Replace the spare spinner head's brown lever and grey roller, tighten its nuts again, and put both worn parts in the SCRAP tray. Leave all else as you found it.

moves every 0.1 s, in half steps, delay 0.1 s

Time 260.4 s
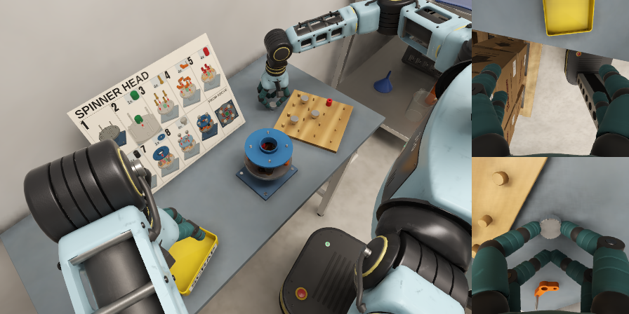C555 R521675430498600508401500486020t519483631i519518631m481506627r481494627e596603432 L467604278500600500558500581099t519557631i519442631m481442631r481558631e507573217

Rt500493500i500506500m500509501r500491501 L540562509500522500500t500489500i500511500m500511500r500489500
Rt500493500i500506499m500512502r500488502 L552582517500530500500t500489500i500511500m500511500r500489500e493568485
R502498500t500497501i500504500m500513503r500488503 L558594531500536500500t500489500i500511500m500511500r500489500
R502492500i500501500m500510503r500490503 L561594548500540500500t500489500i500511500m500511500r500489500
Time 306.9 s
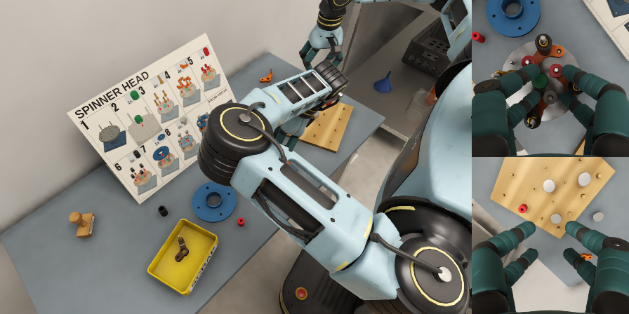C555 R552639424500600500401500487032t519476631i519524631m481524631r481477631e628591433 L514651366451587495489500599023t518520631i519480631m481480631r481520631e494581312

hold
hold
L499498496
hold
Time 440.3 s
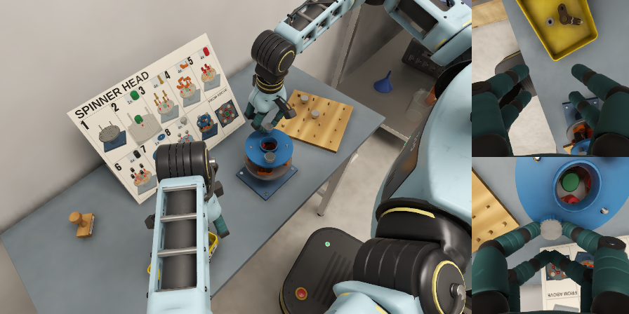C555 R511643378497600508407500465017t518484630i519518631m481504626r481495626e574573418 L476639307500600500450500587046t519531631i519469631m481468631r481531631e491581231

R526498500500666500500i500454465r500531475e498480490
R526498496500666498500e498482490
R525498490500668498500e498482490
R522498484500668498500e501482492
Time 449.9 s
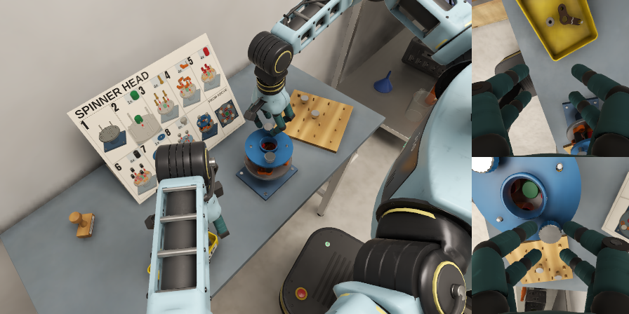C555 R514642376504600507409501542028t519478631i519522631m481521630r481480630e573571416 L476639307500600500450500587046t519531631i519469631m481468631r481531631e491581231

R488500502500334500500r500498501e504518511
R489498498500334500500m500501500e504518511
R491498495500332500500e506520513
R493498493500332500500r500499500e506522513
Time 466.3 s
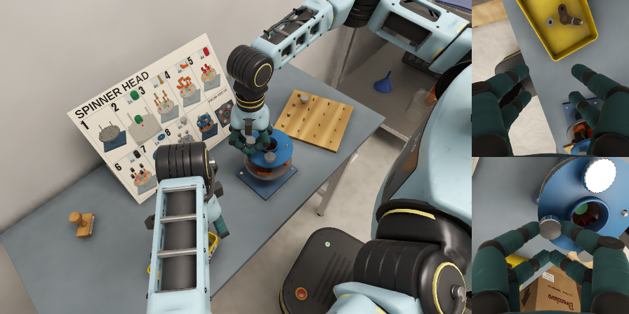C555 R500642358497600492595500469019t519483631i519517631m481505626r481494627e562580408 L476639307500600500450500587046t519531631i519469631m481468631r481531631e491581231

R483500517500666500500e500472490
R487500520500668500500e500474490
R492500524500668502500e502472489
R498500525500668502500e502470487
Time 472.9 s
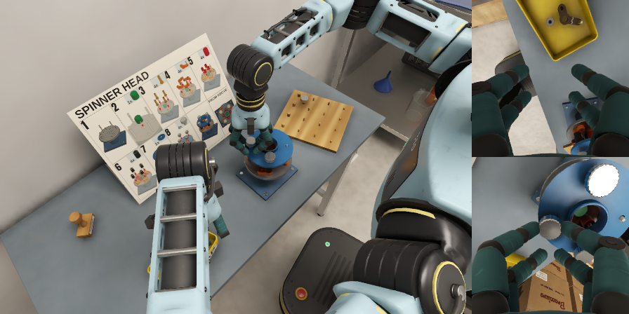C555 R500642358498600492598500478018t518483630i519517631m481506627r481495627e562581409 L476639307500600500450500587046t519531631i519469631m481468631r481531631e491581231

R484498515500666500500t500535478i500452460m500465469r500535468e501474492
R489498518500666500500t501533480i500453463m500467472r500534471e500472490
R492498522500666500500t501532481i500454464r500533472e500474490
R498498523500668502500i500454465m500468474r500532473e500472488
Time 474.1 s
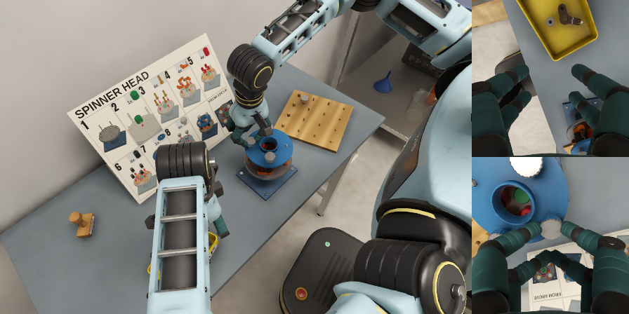C555 R500642366498600508403500476017t519484630i519517631m481505626r481496626e563569404 L476639307500600500450500587046t519531631i519469631m481468631r481531631e491581231

R526500498500666500500e499478484
R525500492500666500500t500528485i500458471m500471479r500529478e499478482
R522500488500666500500e501478482
R517498483500668498500e501478480
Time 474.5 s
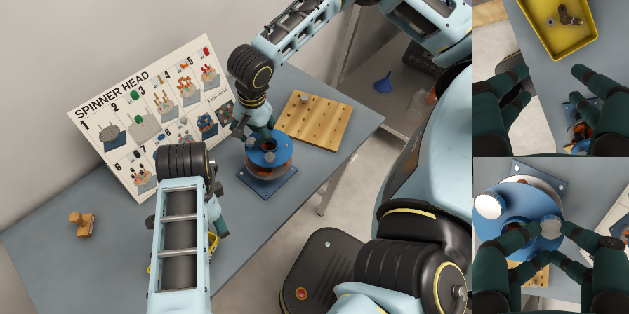C555 R504642366505600507420500560017t519484630i519517631m481505626r481496626e563565401 L476639307500600500450500587046t519531631i519469631m481468631r481531631e491581231

R513498482500668498500e500476478
R508500478500668500500i500459472m500472480r500528479e500476478
R504500479500660500500t500527486e502476477
R502500486500618500500m500473480r500527480e501482484
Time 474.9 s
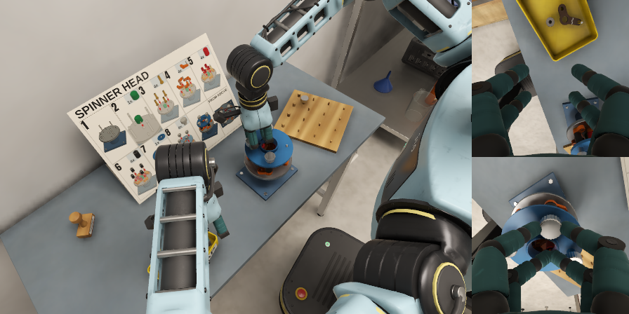C555 R506642362508600500496500600017t519484630i519517631m481505627r481496627e564561398 L476639307500600500450500587046t519531631i519469631m481468631r481531631e491581231

Ri500460473m500473481
hold
hold
hold
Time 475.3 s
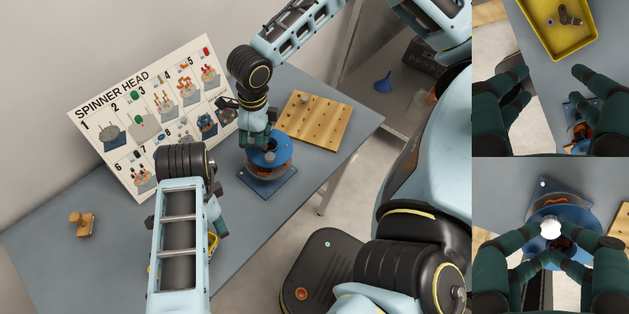C555 R505642360508600497536500593017t519484630i519517631m481505627r481496627e564559397 L476639307500600500450500587046t519531631i519469631m481468631r481531631e491581231

hold
Rt500520491i501468482m500479487r500521487
R505498503500490500500t500507498i500488496m500493497r500507497
R502498510500448500500t500499500i500501500m500501500r500499500
R496496515500400500500t500497500i500503500m500503500r500497500e492524512
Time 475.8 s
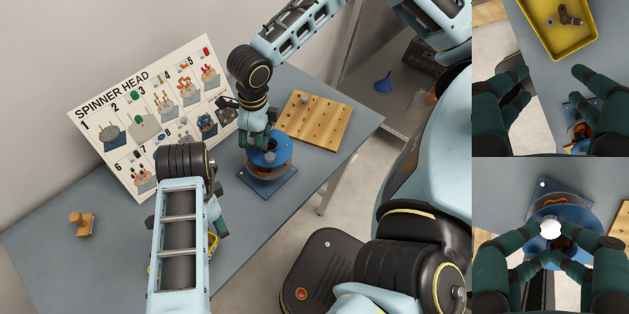C555 R505642360508600497536500593018t519483630i519517631m481506627r481495627e564559397 L476639307500600500450500587046t519531631i519469631m481468631r481531631e491581231

R493494517500362500500t500496500i500505500m500504500r500496500e490530512
R491496516500342500500e490530512
R490496514500336500500i500502500m500504500r500496500e492528514
R492498512500334500500m500509502r500491502e495526515
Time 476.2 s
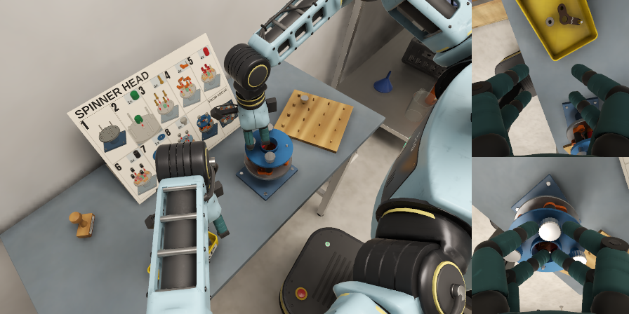C555 R504641363508600503466500594027t519479631i519522631m481510627r481491627e562564399 L476639307500600500450500587046t519531631i519469631m481468631r481531631e491581231

R492498510500334500500m500510503r500489503e496524515
R491500508500334500500m500509503r500490503e499522516
R490500504500334500500m500506502r500493502e499522516
R490500502500332500500m500504501e501522518
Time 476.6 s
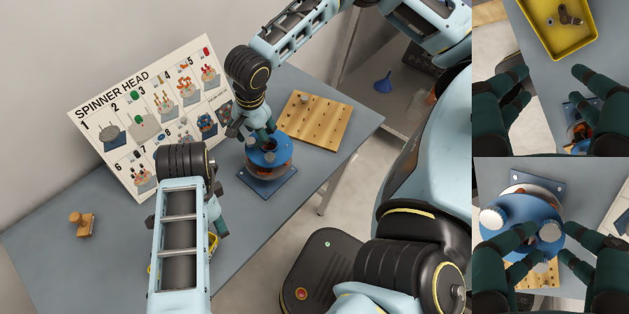C555 R502641365503600508405500533028t519478631i519522631m481519630r481481630e562567402 L476639307500600500450500587046t519531631i519469631m481468631r481531631e491581231

R489500498500332500500t500499500e501524520
R489498496500332500500e504526522
R491498493500334500500r500499500e504526522
R494498491500334500500e503528520
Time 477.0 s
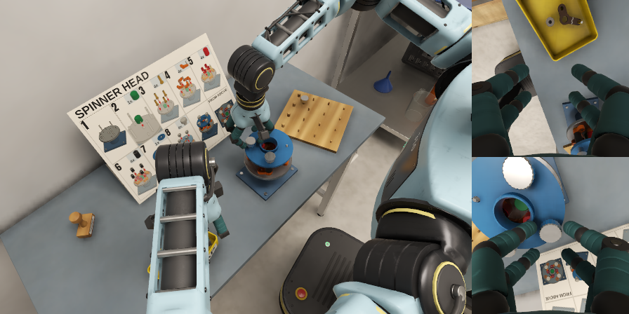C555 R500641364496600507416500446029t519477631i519522631m481522631r481479631e563571405 L476639307500600500450500587046t519531631i519469631m481468631r481531631e491581231

R496498489500334500500e503528520
R498500488500334502500e501532518
R502500487500334502500e501530516
R504500487500334502500e500530514
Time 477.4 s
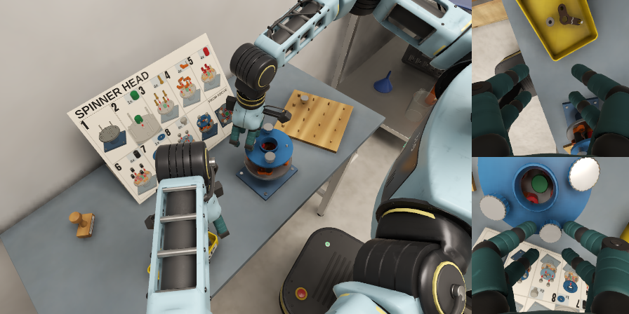C555 R498641363492600501489500401029t519477631i519522631m481522631r481478631e563575408 L476639307500600500450500587046t519531631i519469631m481468631r481531631e491581231

R508500488500332500500e498532511
R510498488500332500500e497532509
R512500486500332500500e494530503
R513502483500334500500e491528497
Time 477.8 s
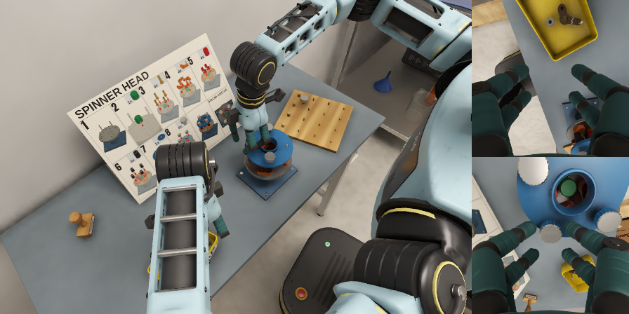C555 R499641360494600494571500429029t519477631i519522631m481522631r481478631e563580410 L476639307500600500450500587046t519531631i519469631m481468631r481531631e491581231

R518504485500334502500e489522494
R520504488500342500500e491522495
R517502493498382500500e493516497
R512500498498430500500
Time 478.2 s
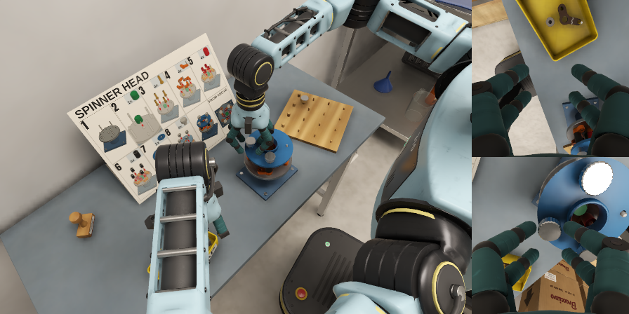C555 R502642358501600492600500508029t519477631i519522631m481522631r481478631e562583409 L476639307500600500450500587046t519531631i519469631m481468631r481531631e491581231

hold
hold
hold
hold
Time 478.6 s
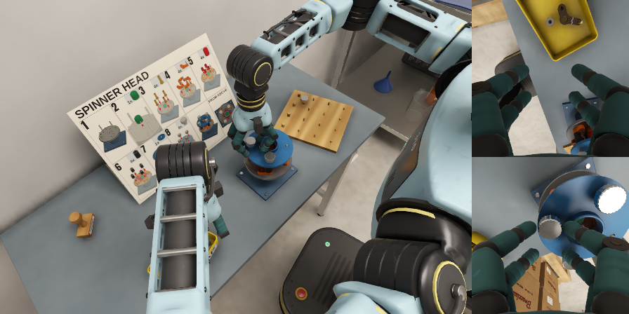C555 R502642358502600491596500529029t519477631i519522631m481522631r481478631e562584409 L476639307500600500450500587046t519531631i519469631m481468631r481531631e491581231

R504500499502502500500t500504500i500496500m500496500r500504500
hold
R504498499502504500500t500504500i500496500
R502498500500512500500t500504500i500496500m500496500r500504500
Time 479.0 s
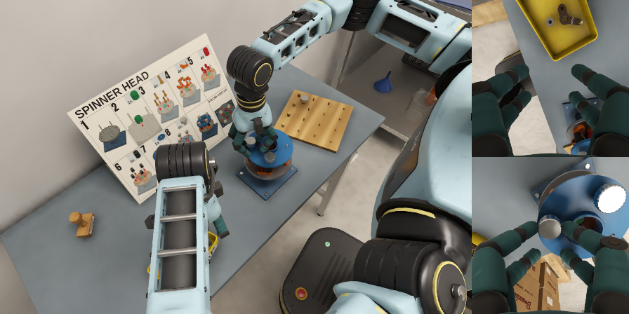C555 R502642358503600492596500528023t519480631i519520631m481519631r481481631e562583409 L476639307500600500450500587046t519531631i519469631m481468631r481531631e491581231

R496498499500552500500t499500500i500499500m500499500r500501500
R488500500500600502500t500518492i500473487m500475488r500525488e499488496
R482500503500638502500t500533480i500454465m500456466r500544466e501482496
R479498508500658502500t500542469i500447445m500451448r500549448e501478494
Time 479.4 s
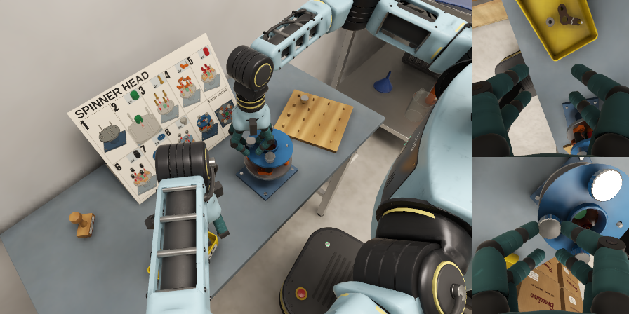C555 R501642358499600492599500488018t519483630i519517630m481505626r481495626e562582409 L476639307500600500450500587046t519531631i519469631m481468631r481531631e491581231

R480498512500664500500t500540470m500461457r500540457e501480494
R483498517500666500500t500540470i500448445m500461457r500540457e501476492
R487498520500666500500e501476492
R492498524500668502500i500448444e503472491
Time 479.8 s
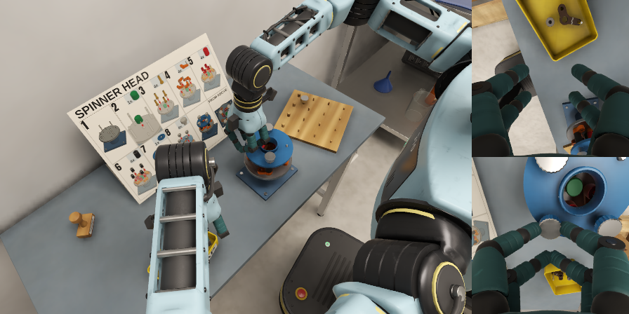C555 R497642360494600496554500416017t518484629i519517630m481504625r481496625e562579408 L476639307500600500450500587046t519531631i519469631m481468631r481531631e491581231

R498498525500668502500e503474491
R504498526500668502500e502470489
R508498525500666500500e500474488
R514498524500666500500e500472486
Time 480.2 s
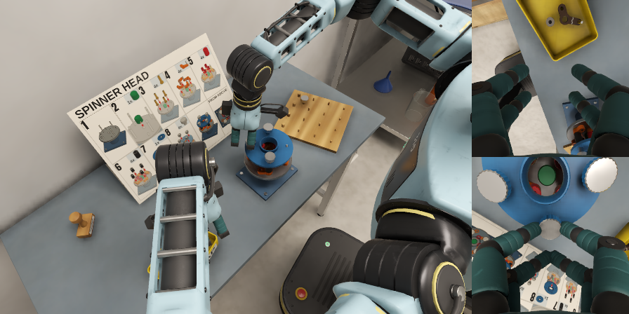C555 R497642364492600502468500405017t518484629i519517630m481504625r481496625e563574407 L476639307500600500450500587046t519531631i519469631m481468631r481531631e491581231

R518498521500666500500e500476486
R523498516502666500500e500476486
R524498512502666500500e499476484
R528498507500668498500e499476484
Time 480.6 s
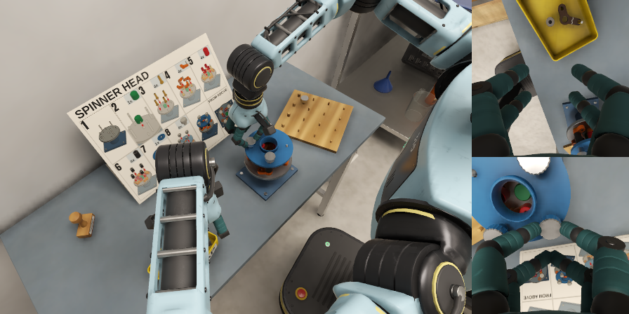C555 R500642366497600507406500465017t519484629i519517630m481504625r481496625e563570405 L476639307500600500450500587046t519531631i519469631m481468631r481531631e491581231

R529498501500668500500e499476484
R528498495500668500500e502478486
R525498490500666500500e499478482
R522498486500666498500e499478480
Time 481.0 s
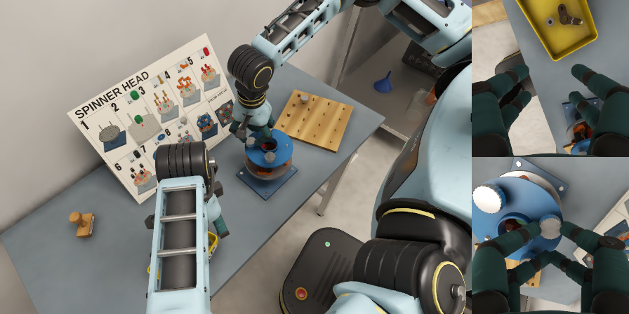C555 R503642366504600507414500551017t519484629i519517630m481504625r481496625e563566403 L476639307500600500450500587046t519531631i519469631m481468631r481531631e491581231

R519498482500666498500e501476480
R515498479500668498500e501476480
R508498476500668500500e503476479
R504498477498660500500e503476479
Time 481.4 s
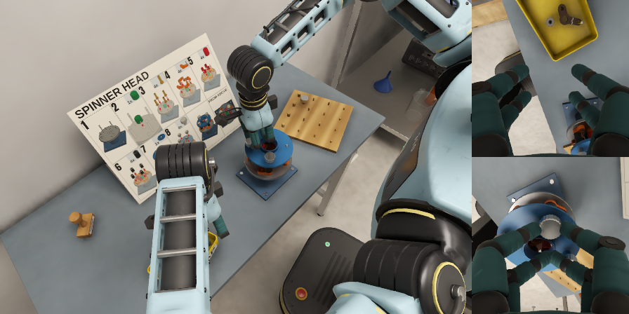C555 R506642363508600502486500599017t519484629i519517630m481504625r481496625e563562399 L476639307500600500450500587046t519531631i519469631m481468631r481531631e491581231

R501498484498618500500
hold
hold
hold
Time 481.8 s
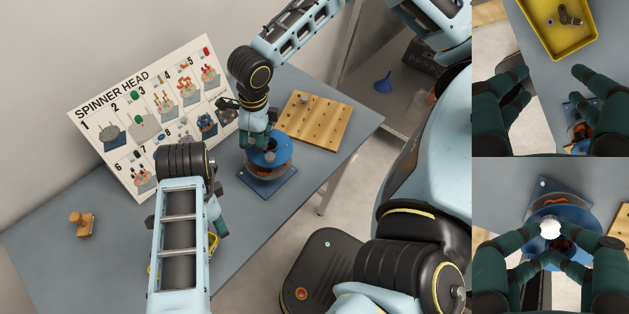C555 R505642360508600497536500593017t519484629i519517630m481504625r481496625e564560397 L476639307500600500450500587046t519531631i519469631m481468631r481531631e491581231

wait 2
Rt500532481i499454462m500466470r500534470
R503498504500490502500t500512495i500480491m500486492r500514492
R499496508500450502500t500499500i500501500m500501500r500499500
R496494515500402500500t500497500i500503500m500503500r500497500e492522512
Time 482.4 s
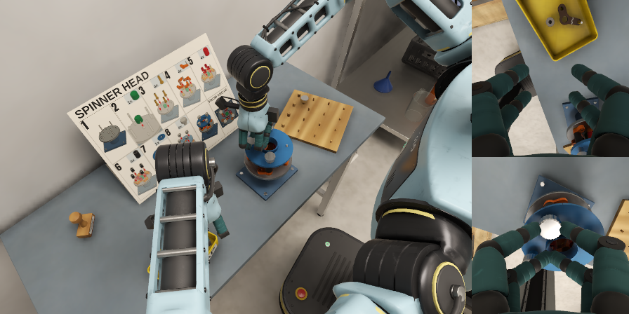C555 R505642361508600497534500594018t519483629i519517630m481505626r481495626e564560398 L476639307500600500450500587046t519531631i519469631m481468631r481531631e491581231

R491494518500362500500i500503500e490528512
R489494516500342500500e490530512
R490498514500336500500e492528514
R492498512500334500500m500505501r500495501e495526515
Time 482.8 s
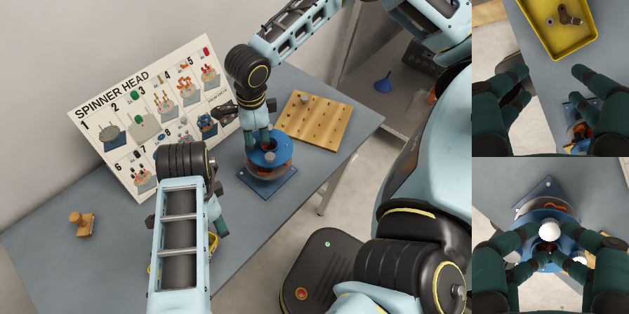C555 R504641363508600503466500594024t519480629i519520630m481508626r481492626e562564400 L476639307500600500450500587046t519531631i519469631m481468631r481531631e491581231

R493498509500334500500t500499501i500501500m500509503r500491503e497524517
R493498507500334500500t500498501i500502500m500511504r500489504e499524516
R491500506500332500500m500510504r500490504e501524518
R488500502500332500500m500507503r500493503e501524518
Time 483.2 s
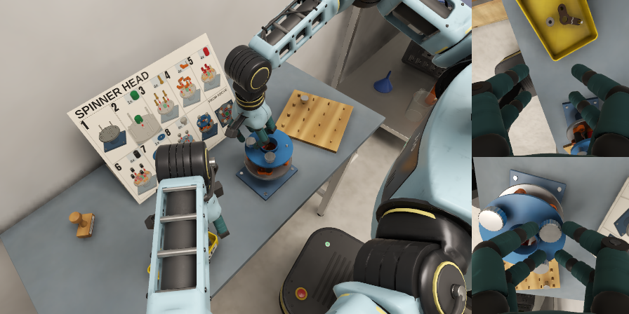C555 R502641365503600508406500533026t519479630i519521630m481516629r481484629e562568402 L476639307500600500450500587046t519531631i519469631m481468631r481531631e491581231

R489500498500332500500t500499501i500501501m500505502r500495502e501524518
R489498496500334500500e501524518
R492500491500334500500e503526520
R494498491500334502500e503526520
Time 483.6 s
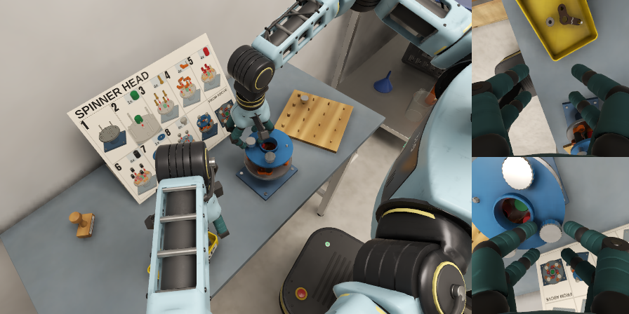C555 R500641364496600507415500447029t519478631i519523631m481522631r481478631e563571405 L476639307500600500450500587046t519531631i519469631m481468631r481531631e491581231

R496500489500334502500e503526518
R498498488500334502500e503528518
R502500487500332500500e500530514
R504498487500332500500e500532514
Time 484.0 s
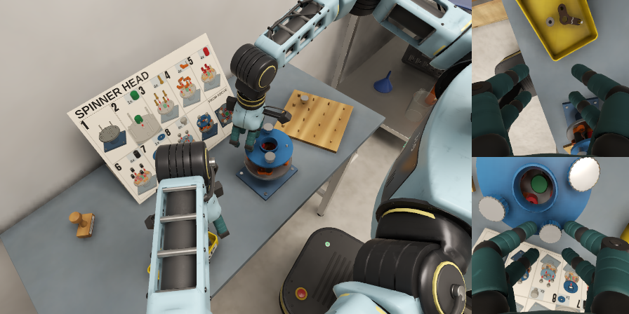C555 R499641362492600501488500401029t519478631i519523631m481522631r481478631e563575408 L476639307500600500450500587046t519531631i519469631m481468631r481531631e491581231

R508500488500332500500e498532511
R510500488500334502500e495532507
R512502486500334502500e494528503
R513502483500334502500e489526496
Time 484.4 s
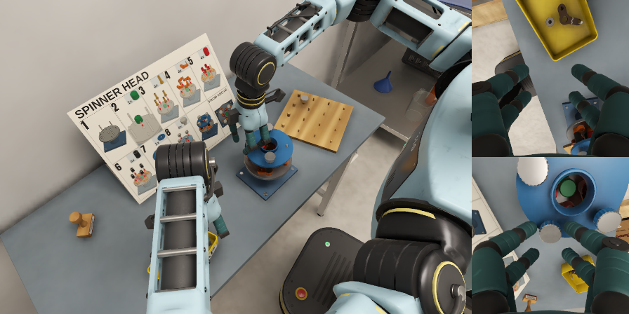C555 R499641360494600494570500429029t519478631i519523631m481522631r481478631e563580410 L476639307500600500450500587046t519531631i519469631m481468631r481531631e491581231

R518502485500332500500e489524494
R520502488500340500500e491522495
R517502493500382500500
hold
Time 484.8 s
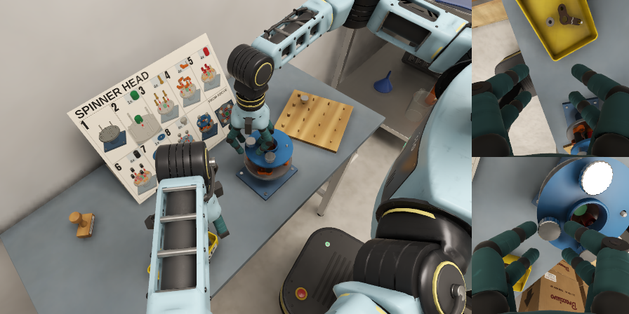C555 R502642358501600492600500508029t519478631i519523631m481522631r481478631e562583409 L476639307500600500450500587046t519531631i519469631m481468631r481531631e491581231

R506500501500472500500
hold
hold
hold
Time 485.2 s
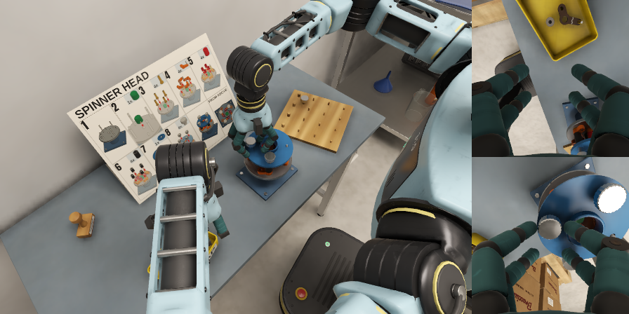C555 R502642358503600492596500528029t519478631i519523631m481522631r481478631e562584409 L476639307500600500450500587046t519531631i519469631m481468631r481531631e491581231

Rt500505500i500494500m500495500r500505500
R504498499498502502500
R502498500498504502500t500505500i500494500m500495500r500505500
R502498500498512500500t500501499i500498499m500499499r500501499
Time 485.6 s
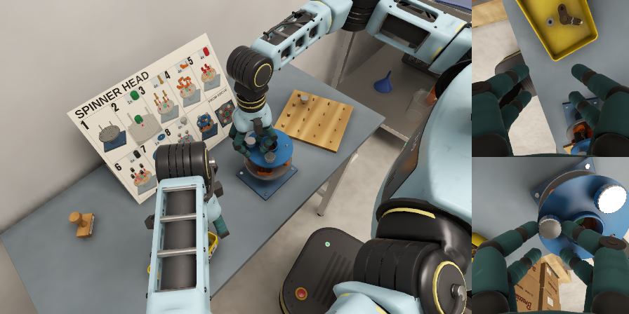C555 R502642358502600492596500527022t519481632i519519632m481518631r481482631e562584409 L476639307500600500450500587046t519531631i519469631m481468631r481531631e491581231

R496500499500550500500t500518492i500472487m500475488r500526488
R490500500500596500500t500533480i500454465m500456467r500544467e499488496
R482498501500632500500t500541469i500447446m500451450r500549450e499484494
R481498505500650500500t500539472i500449449m500462461r500538460e501478494
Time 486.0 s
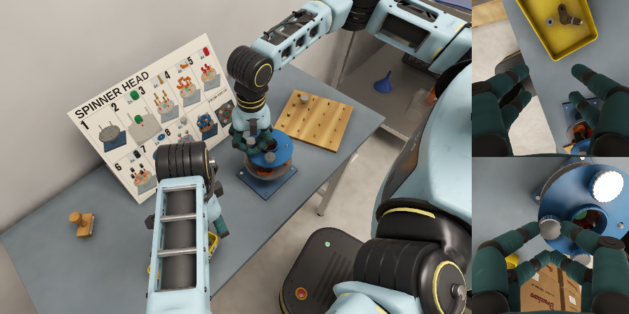C555 R501642358499600492599500489017t519483630i519517631m481505625r481496626e562583409 L476639307500600500450500587046t519531631i519469631m481468631r481531631e491581231

R482498511500658500500t500538473i500449450m500462462r500538461e501478494
R484498515500660500500t500538474r500538462e501474492
R487498518500660502500
R492498522500660502500
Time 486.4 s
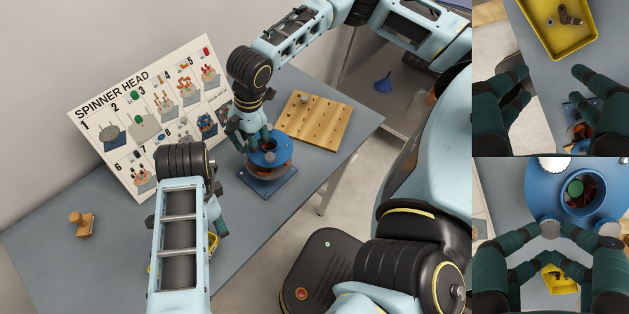C555 R498642359494600494566500425017t518484629i519517631m481504625r481496626e562580408 L476639307500600500450500587046t519531631i519469631m481468631r481531631e491581231

R496498523500660502500e500474490
R500498524500660500500e500474488
R506498523500660500500m500463463e500470486
R510498523500660500500
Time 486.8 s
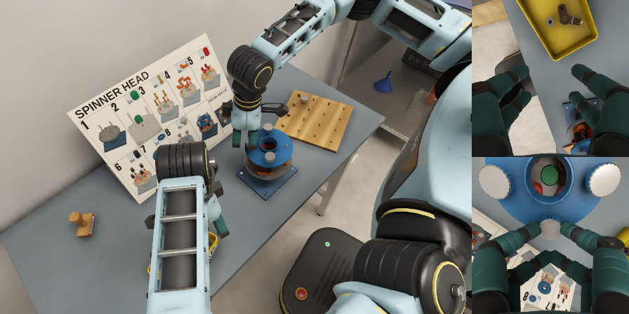C555 R497642363492600502477500403017t518484629i519517631m481504625r481496626e562575407 L476639307500600500450500587046t519531631i519469631m481468631r481531631e491581231

R516498522502662500500
R520498519502662500500e500476486
R523498514502662500500e500476486
R526498510500660500500e500476486
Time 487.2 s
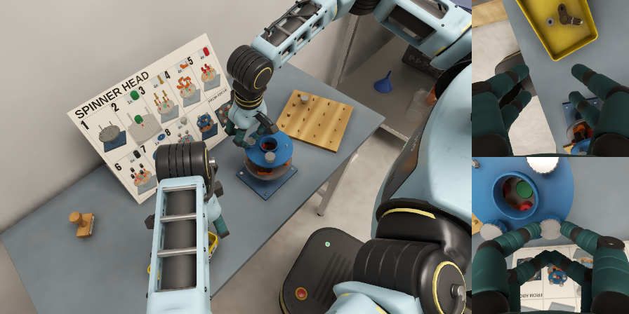C555 R499642366496600508411500455017t519484629i519517631m481504625r481496626e563571405 L476639307500600500450500587046t519531631i519469631m481468631r481531631e491581231

R527498505500660500500e500478486
R526498500500660500500e499478484
R526498496500660498500e499480484
R525498490500660498500e499480484
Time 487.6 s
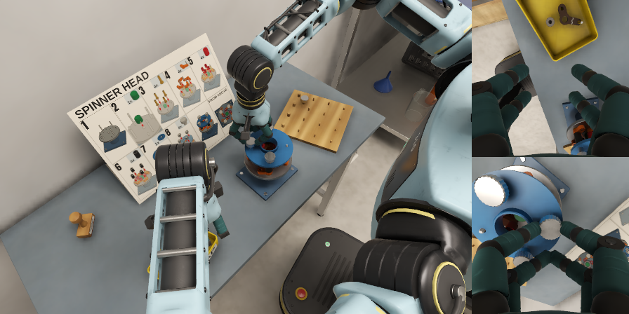C555 R503642366503600508407500538017t519484629i519517631m481504625r481496626e563567403 L476639307500600500450500587046t519531631i519469631m481468631r481531631e491581231

R522498486498660500500e502480486
R517498483500660500500t500537475r500537463e501478484
R513498480500660500500e501478482
R508498478500662500500e501476480
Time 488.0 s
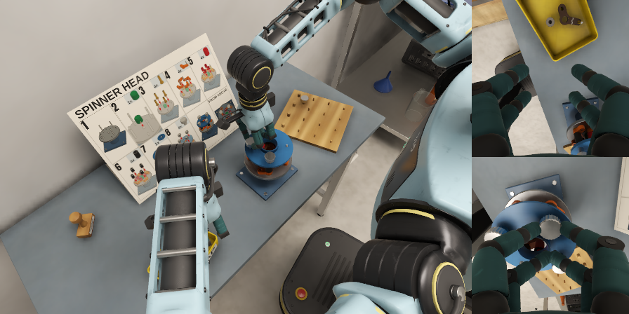C555 R505642364508600503468500595017t519484629i519517631m481504625r481496626e563564401 L476639307500600500450500587046t519531631i519469631m481468631r481531631e491581231

R504498477498662500500e503476479
R498498478498654500500e502474477
R500498486498612500500
R501498492498566500500
